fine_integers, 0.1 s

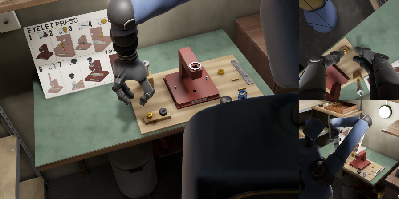R 446 370 157, -1 0 -100, 35 94 -1, 26, tips 0 -26 176, 15 23 178, -15 23 178. Base. Camera -296 183 932, 68 13 -72, 9 -99 -9
44631,36998,15673,-5579,-30826,54,2649,0,-2554,17646,1517,2344,17791,-1517,2345,17791,0,0,0

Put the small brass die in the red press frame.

46237,34967,11394,-7009,-30644,-11,2625,0,-2539,17651,1517,2362,17805,-1517,2362,17805,-2,-1,1
